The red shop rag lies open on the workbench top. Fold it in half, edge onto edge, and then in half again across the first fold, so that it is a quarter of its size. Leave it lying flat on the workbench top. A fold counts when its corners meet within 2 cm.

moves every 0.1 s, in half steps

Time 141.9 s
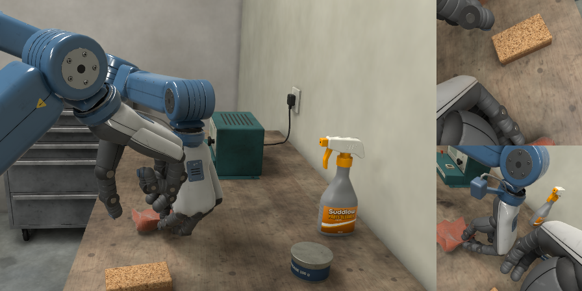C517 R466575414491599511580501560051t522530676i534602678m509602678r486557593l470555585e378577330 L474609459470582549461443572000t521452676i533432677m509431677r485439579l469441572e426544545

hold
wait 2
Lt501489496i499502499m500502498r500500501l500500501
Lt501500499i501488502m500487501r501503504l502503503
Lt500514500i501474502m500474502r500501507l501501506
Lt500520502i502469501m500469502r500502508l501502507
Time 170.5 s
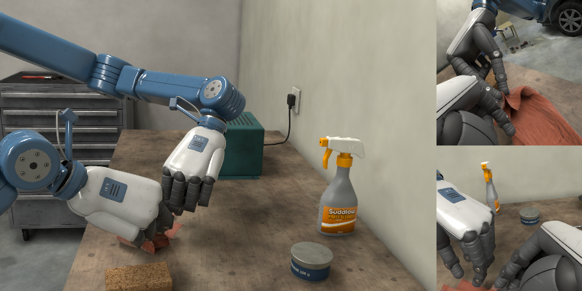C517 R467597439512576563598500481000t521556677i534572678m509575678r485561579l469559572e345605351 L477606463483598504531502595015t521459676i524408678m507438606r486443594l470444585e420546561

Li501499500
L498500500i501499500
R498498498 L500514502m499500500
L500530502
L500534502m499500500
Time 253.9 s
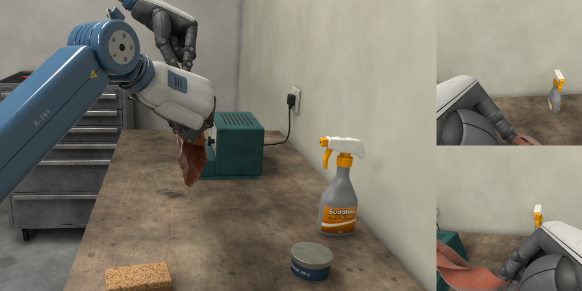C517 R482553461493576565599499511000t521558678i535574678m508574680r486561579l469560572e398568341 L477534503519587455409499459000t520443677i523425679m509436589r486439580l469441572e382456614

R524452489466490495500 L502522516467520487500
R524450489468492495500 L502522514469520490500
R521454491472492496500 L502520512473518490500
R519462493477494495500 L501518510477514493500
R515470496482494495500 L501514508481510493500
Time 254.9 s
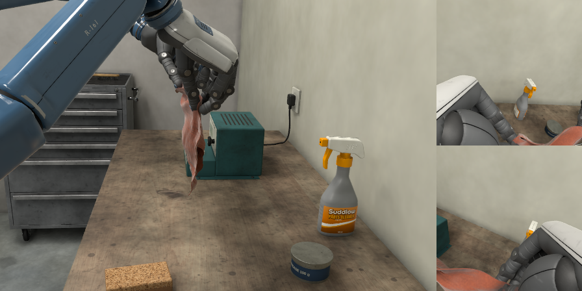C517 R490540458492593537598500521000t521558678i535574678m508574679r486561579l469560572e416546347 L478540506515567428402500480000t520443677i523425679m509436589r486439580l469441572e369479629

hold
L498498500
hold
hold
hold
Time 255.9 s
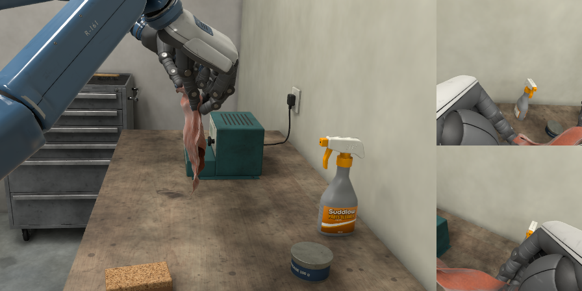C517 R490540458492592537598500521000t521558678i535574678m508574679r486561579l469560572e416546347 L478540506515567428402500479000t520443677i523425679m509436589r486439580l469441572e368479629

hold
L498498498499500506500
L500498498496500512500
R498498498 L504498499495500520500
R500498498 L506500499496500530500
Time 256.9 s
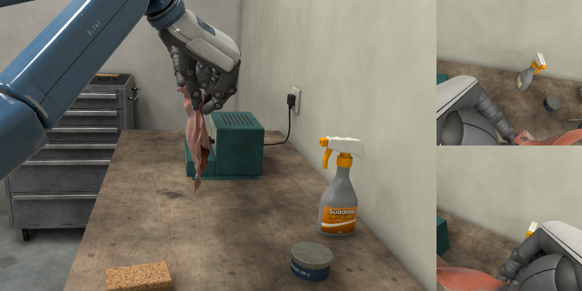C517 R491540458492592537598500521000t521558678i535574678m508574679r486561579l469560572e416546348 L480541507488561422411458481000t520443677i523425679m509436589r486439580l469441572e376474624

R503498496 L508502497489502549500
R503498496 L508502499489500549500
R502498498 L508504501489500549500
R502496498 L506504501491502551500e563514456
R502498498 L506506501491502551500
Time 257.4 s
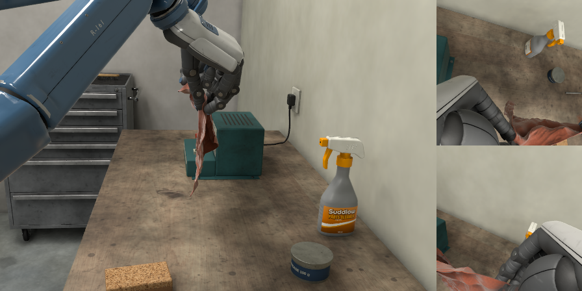C517 R493540458492592537598500521000t521558678i535574678m508574679r486561579l469560572e417546348 L481541508465542416439422487000t520443677i523425679m509436589r486439580l469441572e389477616

R503496496 L508506499489502549500
L506508499489500549500e564526451
R502496498 L504508501489502549500e562530448
R502496498 L504508501491502549500e560552450
R502496498 L504510501491502549500e557574452
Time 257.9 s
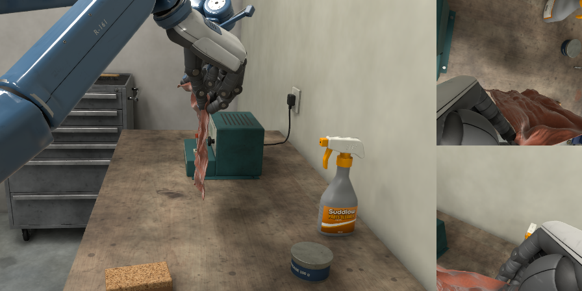C517 R494540458492592537598500521000t521558678i535574678m508574679r486561579l469560572e417545349 L483541508452514414478403496000t520443677i523425679m509436589r486439580l469441572e402484606

R500494498 L502512500489502549500e555588451
R501496496 L500512500489502549500e550590451
R501496496e503502507 L500512500489500547500e544588450
R501496496e505494507 L498512500490500541500e541574453
R500496498 L496510499491502535500e533566454
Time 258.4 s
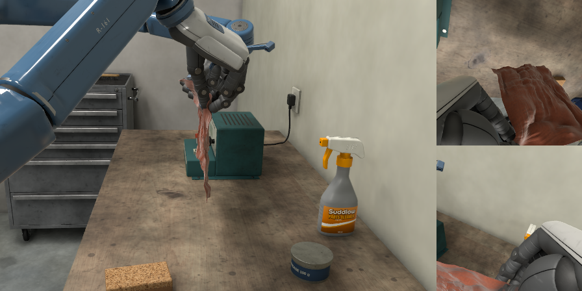C517 R495539458492592537598500521000t521558678i535574678m508574679r486561579l469560572e418544349 L484542509452486413519402505000t521443677i523425679m509436589r486439580l469441572e410503598

R501494496 L496506499494502527500e524554461
L496506497495502518500
L498502498497500510500
hold
hold
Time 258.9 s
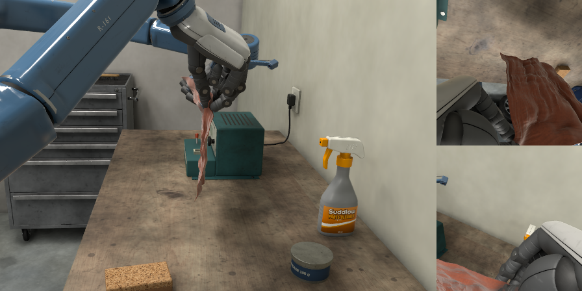C517 R495539458492592537598500521000t521558678i535574678m508574679r486561579l469560572e418544349 L484543509454476414534406508000t521443677i523425679m509436589r486439580l469441572e413510594

hold
hold
hold
hold
hold
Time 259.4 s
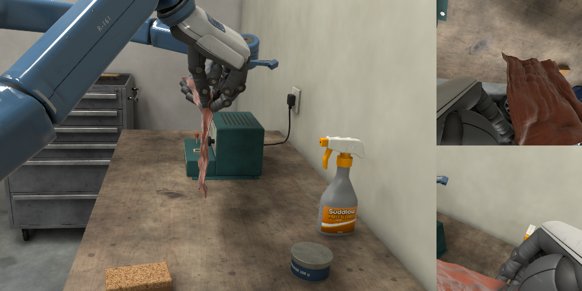C517 R495539458492592537598500521000t521558678i535574678m508574679r486561579l469560572e418544349 L484543509454476414533406508000t521443677i523425679m509436589r486439580l469441572e413510594

hold
hold
hold
hold
hold
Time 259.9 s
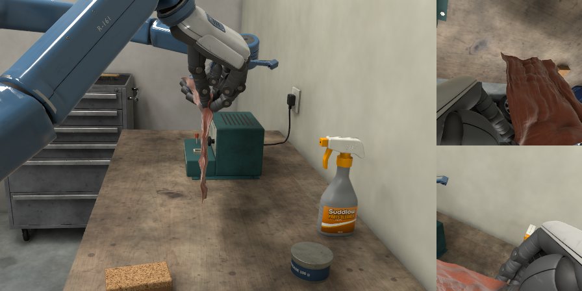C517 R495539458492592537598500521000t521558678i535574678m508574679r486561579l469560572e418544349 L484543509454476414533406508000t521443677i523425679m509436589r486439580l469441572e413510594

hold
hold
hold
hold
hold
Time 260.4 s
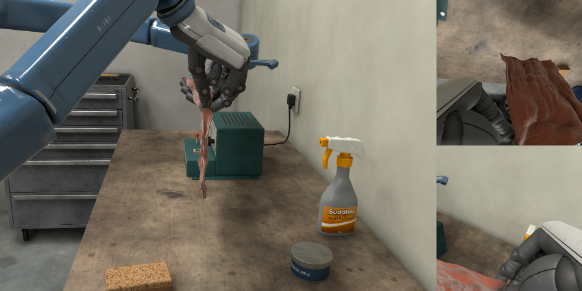C517 R495539458492592537598500521000t521558678i535574678m508574679r486561579l469560572e418544349 L484543509454476414533406508000t521443677i523425679m509436589r486439580l469441572e413510594

hold
hold
hold
hold
hold
hold
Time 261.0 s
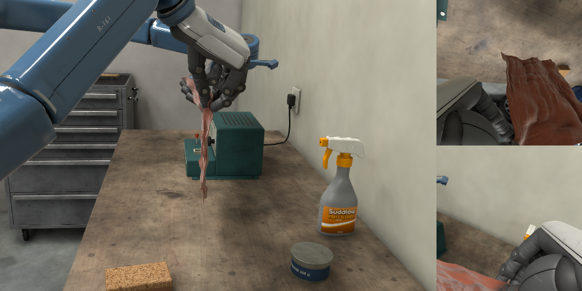C517 R495539458492592537598500521000t521558678i535574678m508574679r486561579l469560572e418544349 L484543509454476414533406508000t521443677i523425679m509436589r486439580l469441572e413510594

R504498499 L502496498502500498500
R514498498 L512496498507500495500
R530500500 L529494498512502490500
R542500500 L543496498514502486500
R552504501 L553496499519502482500
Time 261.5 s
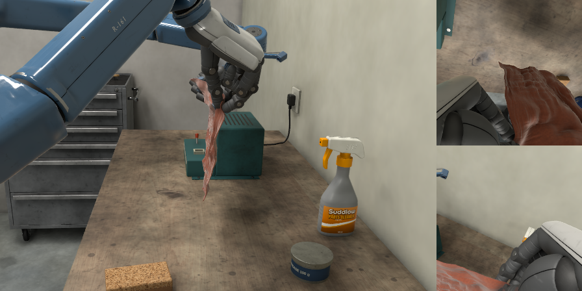C517 R503539459492592537598501521000t521558678i535574678m508574679r486561579l469560572e420543351 L491544510452487413526403500000t521443677i523425679m509436589r486439580l469441572e417507589

R556506502 L555498500521502481500
R554508502 L553496499521504479500
R552508501498502498500 L549500499523504477500
R550510503 L549502499523502477500e537470426
R550514503 L547506499523500477500e533472428
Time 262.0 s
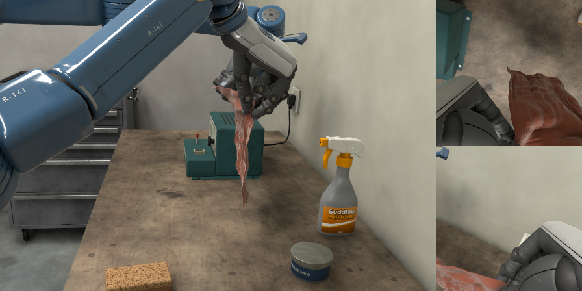C517 R518542460491593536598501521000t521558678i535574678m508574679r486561579l469560572e424540358 L506546511449512415507402481000t521443677i523426679m509436589r486439580l469441572e425499575

R548522501 L544514500523502477500
R542530500 L540520500523502477500
R532534501 L529524498523502477500
R516536500 L513528496523502477500
R488542496503500492500 L489536494523500477500
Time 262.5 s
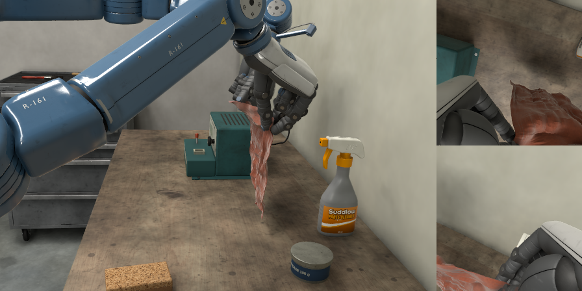C517 R527551461492593536598501521000t521558678i535574678m508574679r486561579l469560572e425541363 L515554511451538422488408462000t521443677i523426679m509436589r486439580l469441572e428494568

R465548491503500490500 L467540491523500477500
R447556486504502486500 L447548486523500477500e471484561
R439560485504502486500 L438552483521502479500e470484554
R434564482502500486500 L434556482517502482500e473494547
R432564484504498486500 L434556484514502486500e477498537
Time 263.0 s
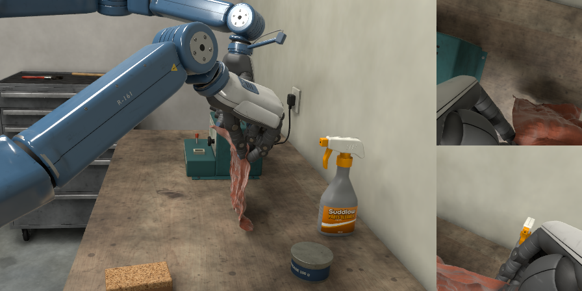C517 R513566458504592538597488520000t521558678i535574678m508574679r486561579l469560572e413556352 L502569508458559431472419448000t521444677i524427678m509436589r486439580l469441572e418488586

R430560484504498486500e438554451 L434556484512500490500
R428560484504498486500 L432556484509500491500
R428554482504500486500 L430552484507502493500
R426556483504500486500 L427552486505502497500
R426556483504498486500 L429552486504500499500
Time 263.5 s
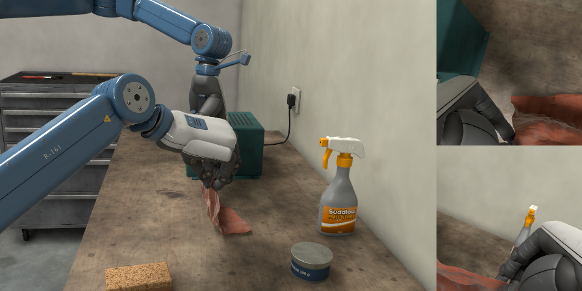C517 R496580454516590541595474519000t521558678i535574678m508574679r486561579l469560572e394570338 L484584505462566435466425443000t521444677i524427678m509436589r486439580l469441572e411489596

R426558483504498488500 L432552484
R428558482504500488500 L430550484e492514511
R426556483504500486500 L430550484
R426554481502498486500m500489495 L430548484
R426554483502498488500e417526474 L428548484
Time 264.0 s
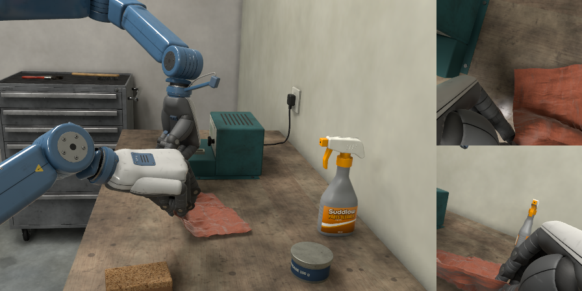C517 R478595450527586544590462519000t521558678i535574678m509574679r486561579l469560572e371581329 L466597501462567436466425442000t521444677i524427678m509436589r486439580l469441572e407493601

R430552484504500488500e418524478 L431544486
R434546484503500490500e421524485 L439538487
R445538486501500492500e435520491 L447534488
R457528490501500492500e450514495 L459524490
R471520494e468510497 L471514492
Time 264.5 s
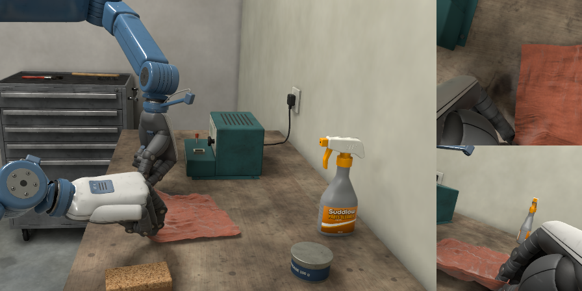C517 R464604447534582545587454518000t521558678i535574678m509574679r486561579l469560572e350586325 L453606498462567436466425443000t521444677i524427678m509436589r486439580l469441572e405496604

R481514493500500498500 L482508495
R490506497 L490502497
hold
hold
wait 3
R498498498i497492497
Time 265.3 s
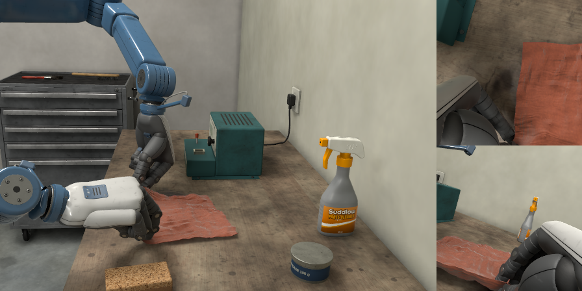C517 R462606447535582545587453518000t521558678i535574678m509574679r486561579l469560572e347587324 L451607498462567436466425443000t521444677i524427678m509436589r486439580l469441572e405497604

Rt501514495i498497498m499494496r500499502l501499502 Lt502488495i502510496m500501503r500501502l501501502
Rt500499498i499506500m499505498r500497508l502496504 Lt501500498i499492501m500501508r500502506l501501505
Rt500488499i500515501m500513499r500499509l501497510 Lt501509499i499490499m500502514r500503511l501503510
Rt499486499i500513500m500514499r500498511l500498506 Lt501511500i498483501m500500510r500502507l500502506
Rl500499504 Li498488500m500501508
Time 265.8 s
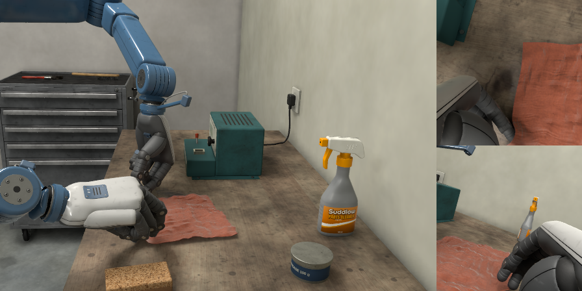C517 R462606447535582545587453518019t521547677i534588678m509587678r486558591l469556581e347587324 L451607498462567436466425442007t522453676i522414678m509437602r486442589l469444581e405497604

Ri500502500m500503500l500500503 Li499494500m500500503r500500503l500500502
Rr500500502 Lt500501500l501501503
Rl501500503 Lm500500501r500500503l501500502
Lr500501502l501500502
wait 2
R496498497 L496500499
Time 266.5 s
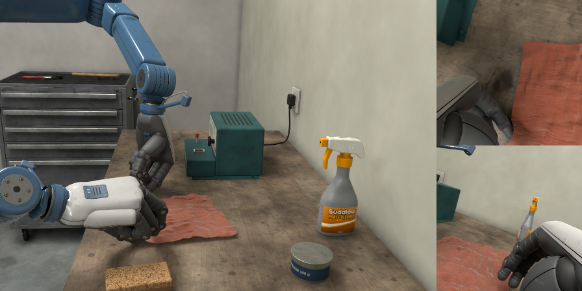C517 R462606447535582545587453518023t521544676i534589678m509588678r486557594l470555585e347587324 L451607498462567436466425442010t522456676i522412678m509438606r486443594l470444584e405497604

R489496492 L493498507
R480492487 L487496518
R469480475 L480484538500502498500
R465466465498500502500 L476472553503506494500
R477444462489498508500e529460466 L485452548508518485500
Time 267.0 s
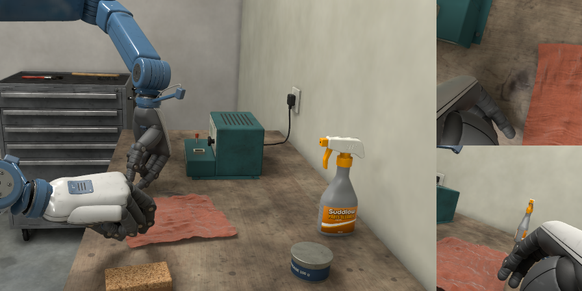C517 R456601441534583544587454519023t521544676i534589678m509588678r486557594l470555585e343584319 L448603507462569438463427443010t522456676i522412678m509438606r486443594l470444584e399495611

R497430465477496517500e574454478 L493436531516532476500e480456513
R510428471473496520500e605448489 L501434518518538470500e492450503
R514436476473496520500e611446498 L504438513521540469500
R515442478473496520500e606450505 L502444516521542469500
R522444477475496519500 L501444518519542468500
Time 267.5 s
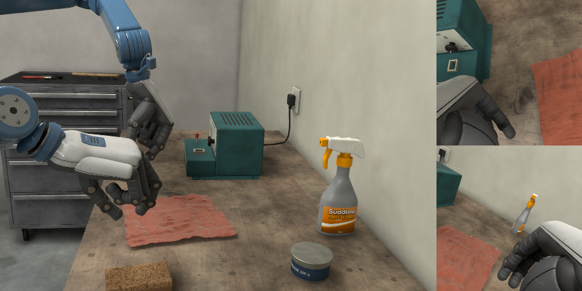C517 R459586434518595525592475529023t521544676i534589678m509588678r486557594l470555585e363572315 L449589514466587463427451452010t522456676i522412678m509438606r486443594l470444584e393484614

R530444476477496517500 L505446523519540468500
R540444475480496513500 L510444528519538468500
R552444473482496512500 L516444531519538468500
R563446473484496512500 L520444533519540468500
R568452473486498510500 L522450531516538470500e463486521
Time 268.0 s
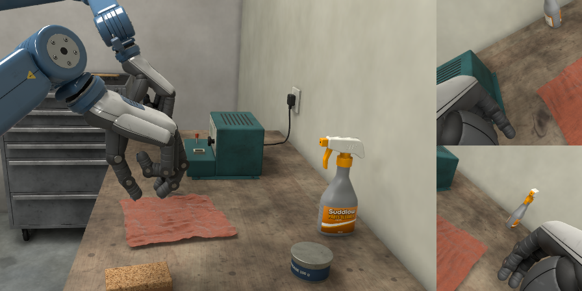C517 R471572427506599509593491535023t521544676i534589678m509588678r486557594l470555585e384560320 L454575524484598488404482478010t522456676i522412678m509438606r486443594l470444584e384478620

R570458476487500508500 L522456531516534474500e462492523
R559470480489500507500 L518464527513528478500e469498518
R549476485491498505500 L515472522511522481500
R534486491493498503500 L510482514506514487500
R519490493496500501500 L503488507503508492500
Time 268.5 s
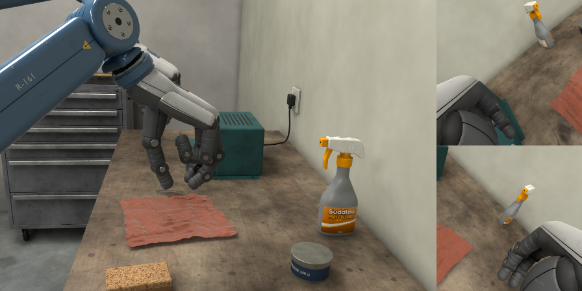C517 R484566423499600501593500536023t521544676i534589678m509588678r486557594l470555585e397553326 L459569531499600500400499497010t522456676i522412678m509438606r486443594l470444584e375477625

R509496495 L500494502
hold
hold
hold
Lt500501500i500498501
Lt499512503i500486503m499500511
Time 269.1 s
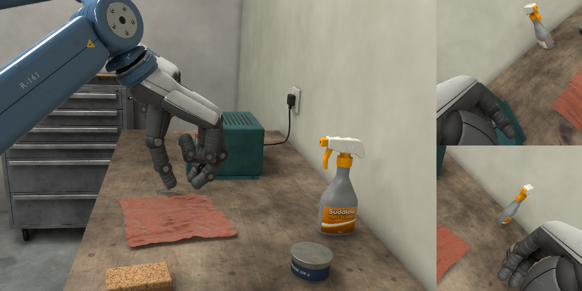C517 R485566422500600501593500536023t521544676i534589678m509588678r486557594l470555585e398552326 L460568531500600500400500498010t522456676i522411678m509438606r486443594l470444584e374478626

Lt499531504i502470504m498490541
R496498497 Lt500549500i505461501m496454564
Lt501542497i507462497m499426556
Lt501529495i505471495m502434527
Li507482497m503464505
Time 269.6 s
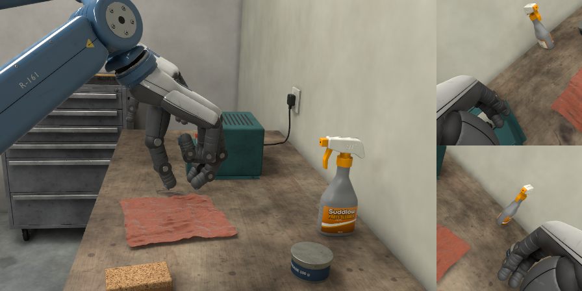C517 R485566422500600501593500536023t521544676i534589678m509588678r486557594l470555585e398552326 L460568531500600500400500498124t521510677i529359679m507370679r486443594l470444584e374478625

Lm502481499
hold
hold
R497498504t500497500i500503499m500504500 L499498494t500498501i500503501m500507500
R499498508t500493500i500507499m500507500 L500498488500498498500t500494501i500506501m500511500
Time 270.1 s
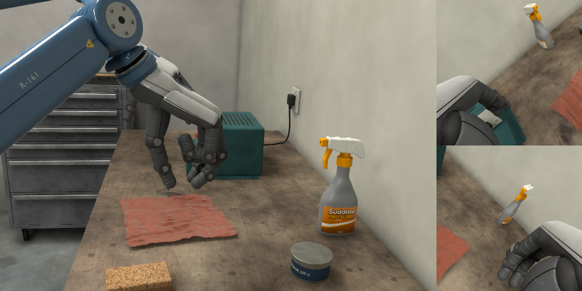C517 R485566423500600501593500536024t521544676i534589678m509589678r486557594l470555585e398552327 L460568531500600500400500498136t521515675i534352677m509353678r486443594l470444584e375477625

R499500518t500491500i500510500m500510500 L501500476498496498500t500491501i500509500m500513500
R500502526502498500500t500492500 L505502468498494500500t500489501i500509500m500511501
R501506535 L506504460498490500500t500490500m500510500
R501508538504498501500 L507506454496488499500t500493500i500506499m500510500
R500512540504498501500 L507510452496488499500i500508499m500510499e554494463
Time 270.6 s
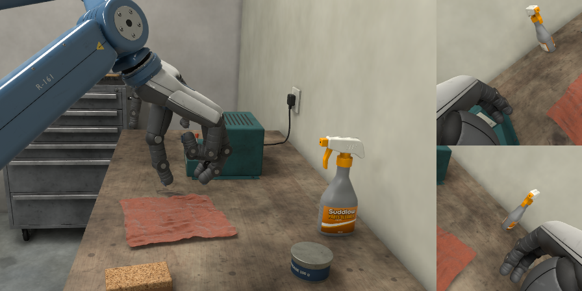C517 R485567430499600502593500537044t521534676i534599678m509599678r486557594l470555585e401554332 L461569524501600498400501492111t522500679i533365679m509371678r486443594l470444584e383477620

R500512540504498501500 L507512454496490499500t500499498i500510499m500511500e552496461
R498516540504498501500 L506514456496490499500t500495500i500510500m500511500e550502461
R499518538504498501500 L506520458496488499500t500492500i500510500m500511500e550508461
R499524536504498501500 L506522460496488497500t500490500i500510500m500511500
R501526533504498501500 L503526462496490497500t500489500i500510500m500511500
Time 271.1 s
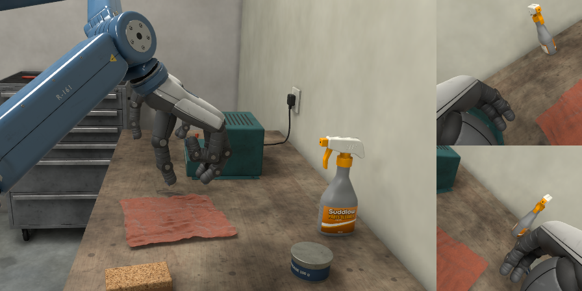C517 R486572441498600505592500539044t521534676i534599678m509599678r486557594l470555585e404558339 L464574512501600494402500480084t522492677i533383678m509390678r486443594l470444584e396477610

R500530530504498501500 L503528464498492500500t500489500i500510500m500511500
R498532528 L505530468498492500500t500489500i500511500m500504500
R498534526502498500500 L505532468498494500500t500489500i500511500m500503500
R499536524502498500500 L504536470498494500500t500489500i500504500e535520469
R499536522 L504536474498496498500t500489500i500504500e530520472
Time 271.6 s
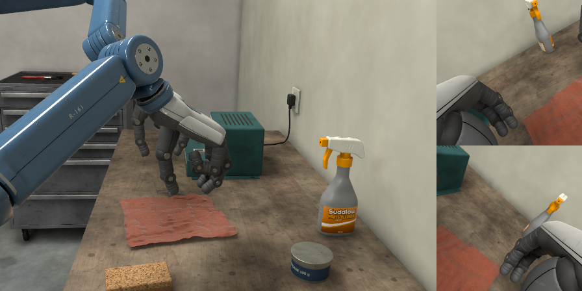C517 R486581449496600507591501541044t521534676i534599678m509599678r486557594l470555585e404563344 L466583504502600492403500474054t522474677i533398678m509400678r486443594l470444584e405481602

R497538520 L503538478498496498500t500499500i500501500m500502500e528526472
R496540516502500500500 L503540480t500496499i500505499m500504499r500500498l500500498e526526475
R494542515 L503542482t500499500i500501500m500500501r499500500l500500501e524530475
R494542511 L503540482i500499500m500500501l500500501
R493542509 L502540484t500494499i500501500m500502499r500500499l500500499
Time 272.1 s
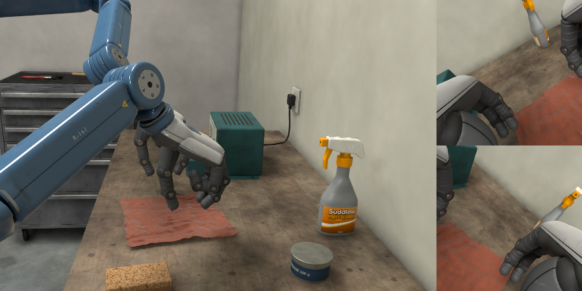C517 R486592454496600507591501541044t521534676i534599678m509599678r486557594l470555585e402568347 L467594499502600492404500472046t522468676i533401678m509402678r485443593l470444585e411488596

R493538507 L502538488t499498500i500500501m500499499r500500501l501500500
R493536505 L499536492t500497499i500501500m500500499r501500500l501500500
R493530503 L501528494t500494499i500502499m500502499r500499497l501499497e510520489
R494524501e495506503 L499522494t500501501i501500500m500499501r500500501l500500501e510512489
R496514499e500502502 L499514496r500500501l500500501
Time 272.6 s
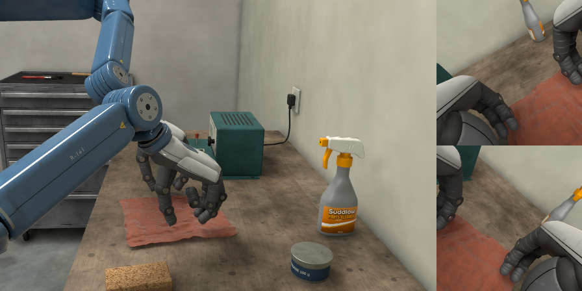C517 R485601456496600508591501541044t521534676i534599678m509599678r486557594l470555585e399571348 L468603498503600492404500472038t522462676i533403677m509403677r486443592l470444583e414493593

R496506497 L498508498
Lt500501500
hold
R498498498
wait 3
R494496497t501504500i500496500m500497500 L500496498t500496500i499504500m500504500
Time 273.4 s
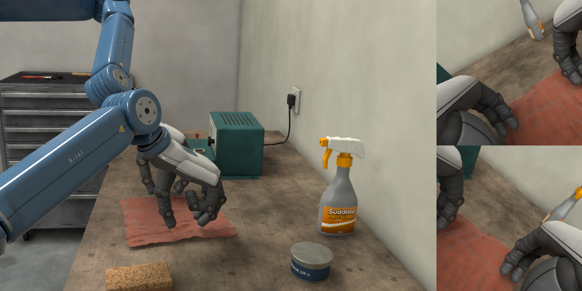C517 R485603456496600508591500541044t521534676i534599678m509599678r486557594l470555585e399572348 L468604497503600492404500472044t521466677i534401678m509401678r486443594l470444584e414494593

R488492496500502498500t501506500i500495500m500495500 L506492501t500495500i499505500m500505500
R479486491500506498500i500495500 L516486502t500495500i500505500m500505500
R471482488498510500500t500504500i500495500m500495500 L521482505502500500500t500496500i500505500m500505500
R462482486498512500500t500503500i500495500m500495500 L529480506502498502500t500496500i500505500m500505500
R458484486498512500500t500503500i500495500m500495500 L535482509502498502500t500496500i500505500m500505500e505484491
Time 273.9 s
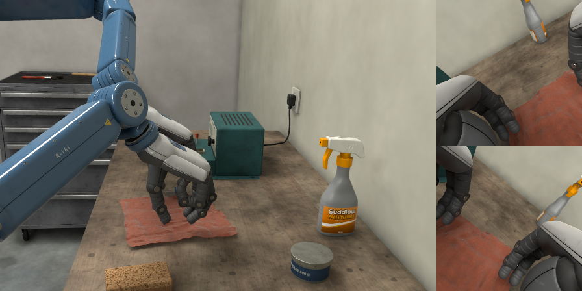C517 R479599454498600507594499535030t522541676i534591678m509592678r486557594l470555585e397572346 L473601499502600492404500472029t522459677i533409678m509409678r486443594l470444584e414492593

R454490483498512500500t500503500i500494500m500495500 L541488510502498500500t500496500i500505500m500505500
R452494483498510500500t500504500i500494500m500495500 L539494510t500496500i500505500m500505500
R452506483i500494500m500495500 L537504509t500496500i500505500m500505500
R454512483t500504500i500494500m500495500 L537510509t500496500i500505500m500505500
R460518484t499504500i500494500m500495500 L533518509t499496500i500505500m500505500
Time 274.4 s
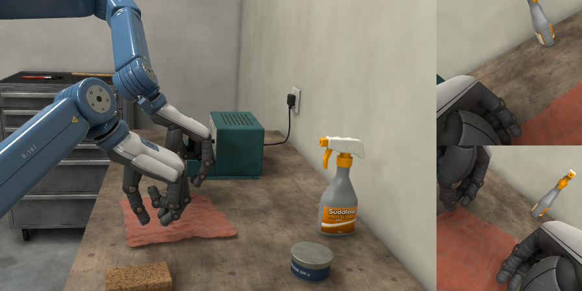C517 R468599450500600507596499528016t522545676i534582678m509584678r486557594l470555585e390575341 L483601502501600493404499471015t522453677i534417678m509417678r486443594l470444584e414491592

R464520487t499504500i500494500m500495500 L529520508t499496500i500506500m500506500e510512485
R471518488t500504500i500494500m500495500 L521518505t500495500i500506500m500506500
R479516491t500504500i500495499m500495500 L516512502t500495500i500506500m500506500
R487510494t500504500m500495500 L508508501t500495500i500505500
R490506497t500504500m500496500 L506506501t500495500
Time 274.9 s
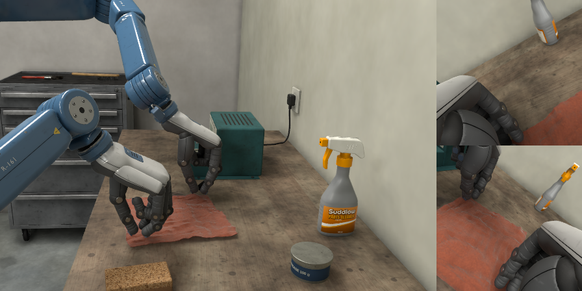C517 R462604448499600507596499529002t521552676i534573678m509576678r486557594l470555585e386577337 L489606504501600493404499471000t521446677i534425679m509426678r486443594l470444584e416493591

R494502497t500505500 Lt500495500
R496500497t500505500e504492501 Lt500499499i500501499m500501499
Rt500505500 Lt500496498i499503498m500503498r500500498l500500498
Rt500501499i499500500m500499499r500500499 Lt500495498r500500496l501500496
R496502497t500505498i499497499m500497498r500500496l500501497 L496502499m500503499r500500496
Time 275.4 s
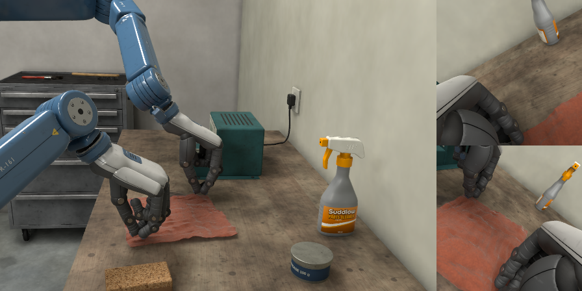C517 R461605448499600506596499529000t522557677i534573678m509573678r486557594l470555585e385576337 L490607504502600493404500471000t521442676i533428677m509427677r486443592l470444582e416494590

R498510498500498502500l501500496 L496510499t500498500i500501500m500501500r500500496l501499496
R498522498r500500496l501501496 L496520499r500499496l500499497
R498524498t500502500i500499500m499499500r500500496l501501496 L498522498
R496518497502500500500r500500496l500501497 L498516498r499498498
R498510498m500499500r499501497 L496508497
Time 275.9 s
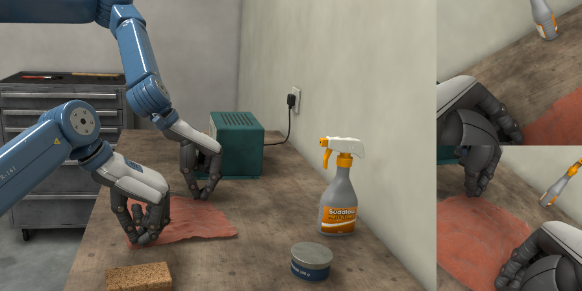C517 R461609448497600506595501530000t521558676i534572678m509573677r486557587l470557578e384577336 L490611504502600493404500471000t521442676i534428678m509427678r486442586l470443578e416497590

R498506498 L496506497
Rt501505498i499498499m500497499r499502498l500501499 L498504498t501496498i499504499m500503499
R496504499r500501497l500501498 L498504498t501495498i499505499m500504499r500499498l500499498
Rr500501497l500501497 Lr500499497l500499497
Rr500501497 Lr500499497
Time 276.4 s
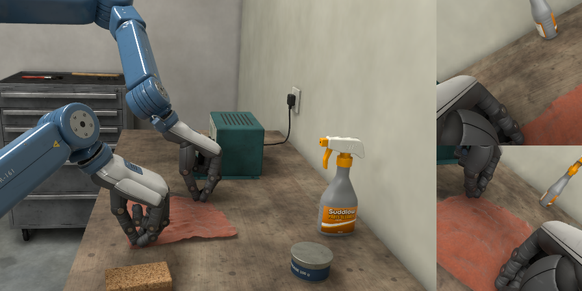C517 R461610448498600507595500530000t522558676i533572677m509570676r486559584l469558576e383578336 L490612504502600493404500471000t521442676i534429678m509430677r486441584l469442576e416497590

Lr500499498l501499498
R498502498
Rr500501499 Lr500500499
L496504497
Rl501500499
hold
R496502497
R497502495 L498504500
R495502493 L500504502
